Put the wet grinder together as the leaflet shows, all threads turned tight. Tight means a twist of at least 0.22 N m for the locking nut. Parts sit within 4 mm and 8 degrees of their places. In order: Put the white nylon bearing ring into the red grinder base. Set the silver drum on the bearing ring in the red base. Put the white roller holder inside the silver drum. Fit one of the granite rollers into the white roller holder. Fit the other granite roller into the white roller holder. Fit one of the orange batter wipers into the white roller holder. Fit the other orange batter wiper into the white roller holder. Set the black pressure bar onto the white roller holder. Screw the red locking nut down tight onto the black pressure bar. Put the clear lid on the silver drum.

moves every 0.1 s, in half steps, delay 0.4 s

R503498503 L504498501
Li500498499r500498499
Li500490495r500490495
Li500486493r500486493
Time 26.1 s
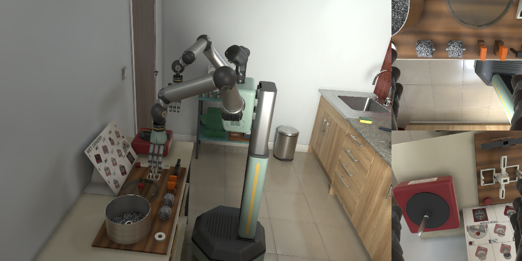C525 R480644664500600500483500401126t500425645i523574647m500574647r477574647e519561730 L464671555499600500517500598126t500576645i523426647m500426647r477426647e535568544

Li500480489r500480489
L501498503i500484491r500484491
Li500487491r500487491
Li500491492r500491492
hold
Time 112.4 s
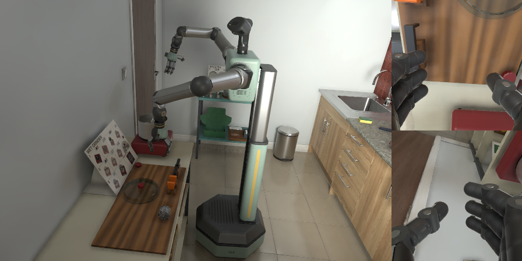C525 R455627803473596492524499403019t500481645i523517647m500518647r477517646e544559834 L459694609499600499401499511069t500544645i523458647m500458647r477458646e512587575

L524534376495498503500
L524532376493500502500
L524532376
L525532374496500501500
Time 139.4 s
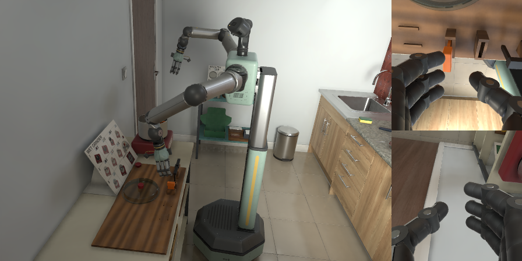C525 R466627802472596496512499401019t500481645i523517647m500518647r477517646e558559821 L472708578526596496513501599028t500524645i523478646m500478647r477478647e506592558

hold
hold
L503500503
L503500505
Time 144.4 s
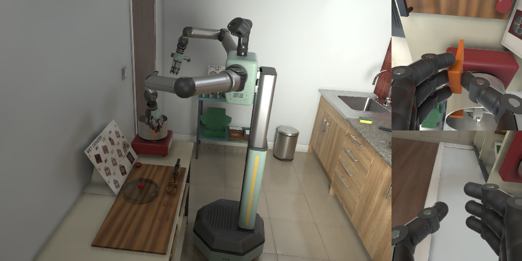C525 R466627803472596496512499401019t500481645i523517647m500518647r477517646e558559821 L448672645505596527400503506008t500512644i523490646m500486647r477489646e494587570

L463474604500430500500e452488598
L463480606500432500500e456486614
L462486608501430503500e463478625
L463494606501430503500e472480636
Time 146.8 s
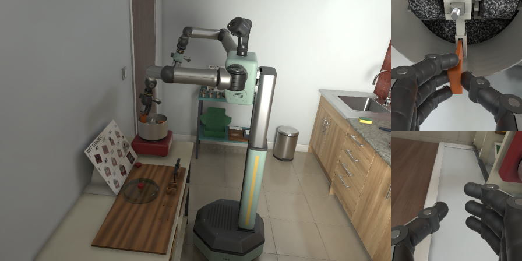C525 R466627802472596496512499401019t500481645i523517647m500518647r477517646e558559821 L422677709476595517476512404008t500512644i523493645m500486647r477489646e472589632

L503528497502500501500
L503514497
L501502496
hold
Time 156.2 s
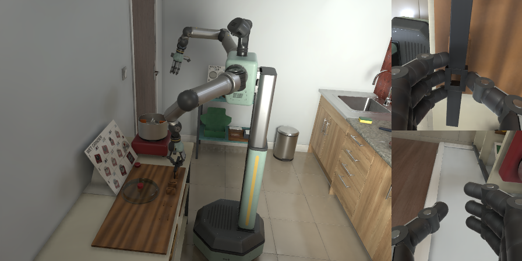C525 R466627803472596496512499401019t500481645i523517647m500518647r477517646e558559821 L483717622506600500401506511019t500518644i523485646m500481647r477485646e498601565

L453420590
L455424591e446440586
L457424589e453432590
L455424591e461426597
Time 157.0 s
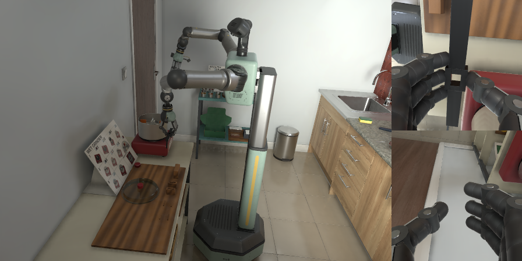C525 R466628803472596496512499401019t500481645i523517647m500518647r477517646e558559821 L468681649506600499401506511019t500518644i523485646m500481647r477485646e484580585

L446472607e488478624
L442478610e492496632
L445490609e499510636
L448500599
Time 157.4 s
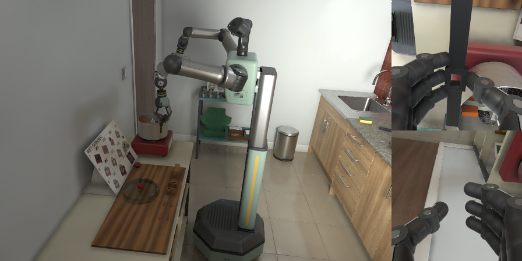C525 R466627803472596496512499401019t500481645i523517647m500518647r477517646e558559821 L457667671506600499401506511019t500518644i523485646m500481647r477485646e477569607

L456510580502500501500
L471532554
L485550527
L494556506
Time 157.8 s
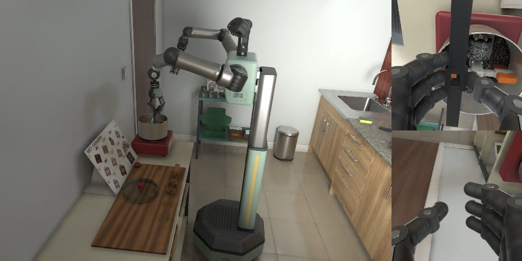C525 R466627803472596496512499401019t500481645i523517647m500518647r477517646e558559821 L445663695507600499401507511019t500518644i523485646m500481647r477485646e476566634

L501548498
L504528495
L503510497
hold
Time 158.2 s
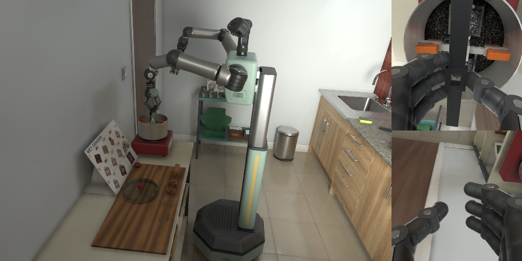C525 R466628803472596496512499401019t500481645i523517647m500518647r477517646e558559821 L438670708508600499401508511019t500518644i523485646m500481647r477485646e477574652

hold
hold
hold
L502496494
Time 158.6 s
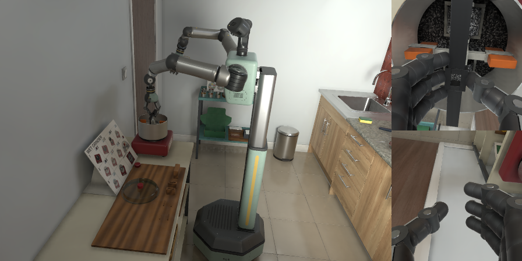C525 R466627803472596496512499401019t500481645i523517647m500518647r477517646e558559821 L437677708507600500401507511019t500518644i523485646m500481647r477485646e477578653

L502496492
hold
Lt500471485i500517493
hold
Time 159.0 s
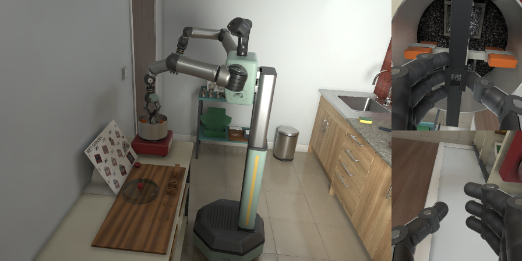C525 R466627803472596496512499401019t500481645i523517647m500518647r477517646e558559821 L437677709507600500401507511019t500518644i523485646m500481647r477485646e477578653

hold
L502512494
L500524494498500499500
L500526494
L501520496
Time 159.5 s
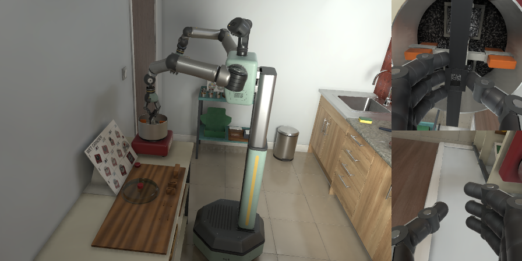C525 R466627803472596496512499401019t500481645i523517647m500518647r477517646e558559821 L437677708507600500401507511019t500518645i523485646m500481647r477485646e477578652

L503520497
L503520497
L503520497
L503518497
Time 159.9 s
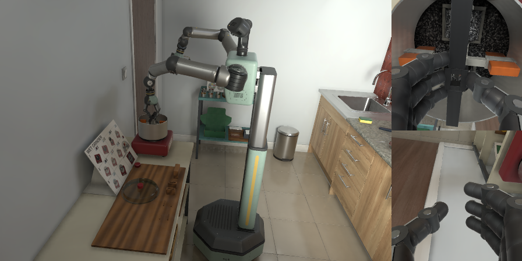C525 R466627803472596496512499401019t500481645i523517647m500518647r477517646e558559821 L437681708507600499401508511019t500518645i523485646m500481647r477485646e477581654

L503510497500496500500
L503502497502492501500
L503498497502488501500
L502498494500486500500
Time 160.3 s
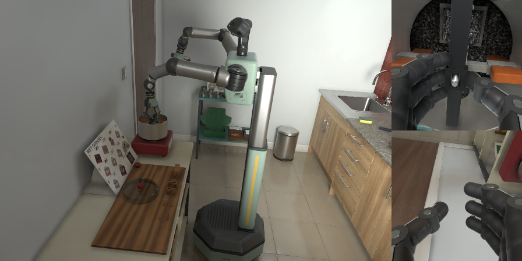C525 R466627803472596496512499401019t500481645i523517647m500518647r477517646e558559821 L437686708507600499401507511019t500518645i523485646m500481647r477485646e477584654

hold
hold
hold
L503498497
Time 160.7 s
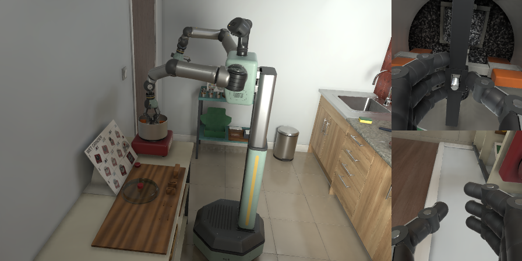C525 R466627803472596496512499401019t500481645i523517647m500518647r477517646e558559821 L437687708507600500400507505019t500518645i523485646m500481647r477485646e476585653

Lt500478490i500513495m500516494r500512495
Lt500492498i500504499m500505499r500504499
Lt500501500i500499500m500499500r500499500
hold
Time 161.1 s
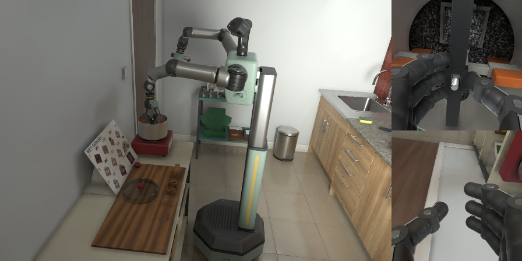C525 R466627803472596496512499401019t500481645i523517647m500518647r477517646e558559821 L437687708508600500400508502019t500518645i523485646m500481647r477485646e476586653

Li500499500m500499500r500499500
Lt500500499r500499500
Lt500502500i500497500m500497500r500497500
Lt500507499i500492499m500494499r500492499
Lt500511500i500490500m500492499r500491500
Lt500507500i500492500m500495499
hold
Lr500498500
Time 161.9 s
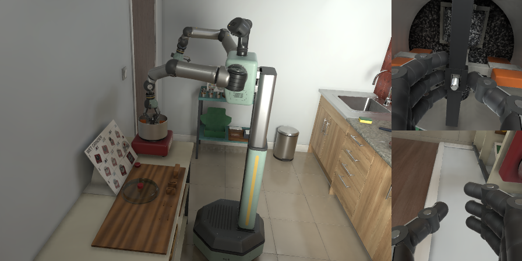C525 R466627803472596496512499401019t500481645i523517647m500518647r477517646e558559821 L437687707508600500400508502024t500521645i523482647m500479648r477482647e476586653

hold
hold
hold
hold
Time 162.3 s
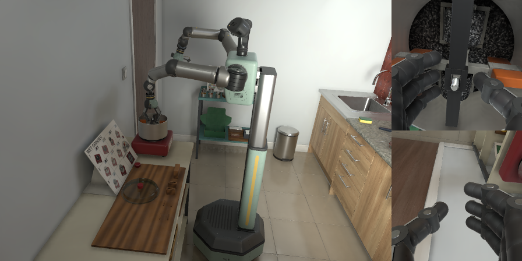C525 R466627803472596496512499401019t500481645i523517647m500518647r477517646e558559821 L437687707508600500400508502038t500529645i523473646m500473646r477474647e476586653

L503498499
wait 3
L502468492
L501438484500496500500t500502500i500498500m500498500r500498500
L493438456500484500500t500506500i500494500m500495500r500494500
L487456422500468500500t500509500i500491500m500492500r500491500
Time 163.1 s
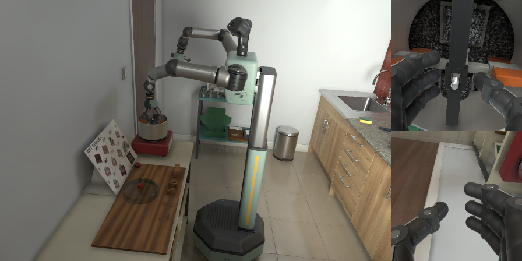C525 R466627803472596496512499401019t500481645i523517647m500518647r477517646e558559821 L437687708508600500400508502039t500529645i523473646m500473646r477473647e476586654

L480482391500454500500
L475504373500444500500
L473524366500438500500i500498500r500498500
L474540370500436500500
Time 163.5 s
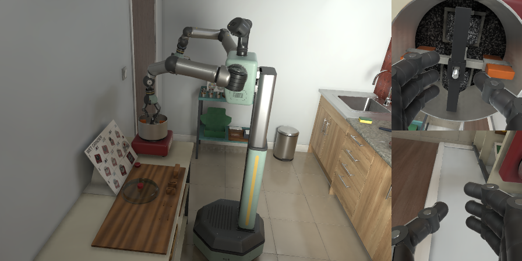C525 R466628803472596496512499401019t500481645i523517647m500518647r477517646e558559821 L436678704507600500400507497041t500530645i523471646m500471646r477471647e475580648

L479560387500438500500
L482582398500438500500
L483598409499438502500
L483606419499438502500
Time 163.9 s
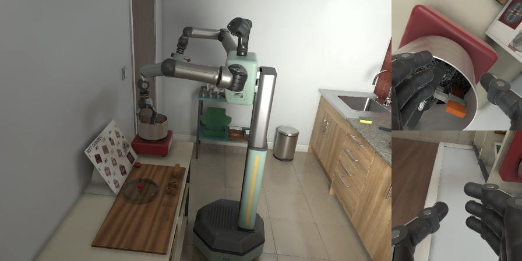C525 R466627803472596496512499401019t500481645i523517647m500518647r477517646e558559821 L430678678506600503409507459055t500537645i523464646m500465646r477464647e473580624

L486608424499440502500
L487606427499442502500
L491582443499454502500
L494554460499468502500
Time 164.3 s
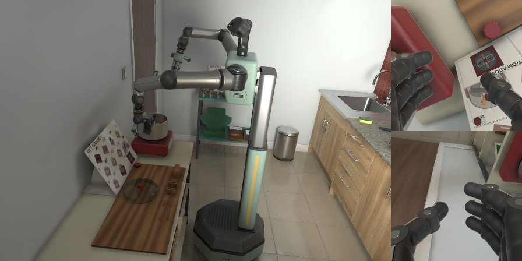C525 R466627803472596496512499401019t500481645i523517647m500518647r477517646e559559821 L426694656504600506438507422055t500537645i523464646m500465646r477464647e474592607

L498526480501482503500
L502508492
hold
R503498499 L502498501
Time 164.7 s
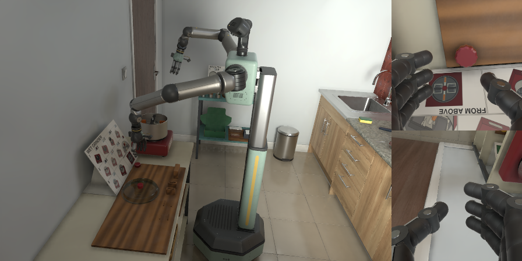C525 R466627803472596496512499401019t500481645i523517647m500518647r477517646e558559821 L422716642502600507475507403055t500537645i523464646m500465646r477464647e477607603

L500502500
L498520499
L496538499500502500500
L498552499
